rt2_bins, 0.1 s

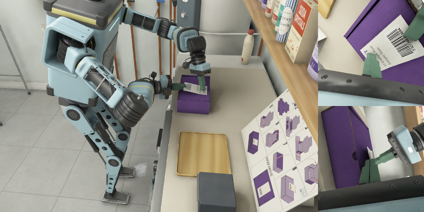R 455 -62 953, 91 37 -16, 17 1 99, 0. L 549 -66 953, 21 -30 -93, -50 79 -37, 0. Base. Camera 473 -1098 1631, -11 79 -61, 99 11 -3

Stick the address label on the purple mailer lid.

0 128 128 128 128 128 128 255 128 128 127 128 128 128 254 128 128 128
